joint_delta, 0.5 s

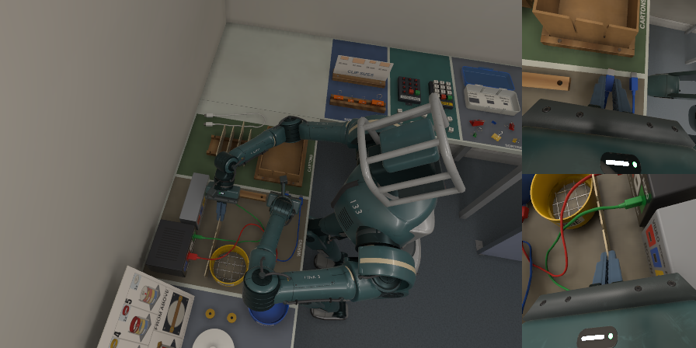R joints 61 18 -60 80 -100 75 -37, 521 29 53, 2 58 -81, 100 -4 0, 2. L joints 98 19 -116 120 -99 27 6, 301 -89 45, -8 -62 -78, -99 13 0, 14. Torso joints 304. Base. Camera 354 507 1221, 4 -50 -87, -99 -15 4

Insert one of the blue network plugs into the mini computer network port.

R499500500500500499500498 L595647533618426576739486 B500500500
